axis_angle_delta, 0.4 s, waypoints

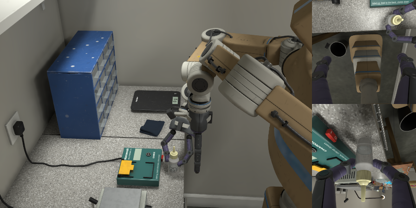R 414 -83 62, 24 52 -82, -91 41 0, 29, tips 0 -23 146, 0 23 146. L 346 15 192, 0 0 -100, 0 -100 0, 126, tips 0 75 146, 0 -74 147. Camera 392 769 836, 8 -84 -54, -100 -8 -2

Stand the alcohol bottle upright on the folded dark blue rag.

right position: 0.1 -2.0 4.0; gripper: 1.4; thumb: 0.0 1.1 -0.3; index: 0.0 -1.6 -0.5
left position: 0.0 0.0 0.0; rotation: -0.66 -0.75 0.00 0.1
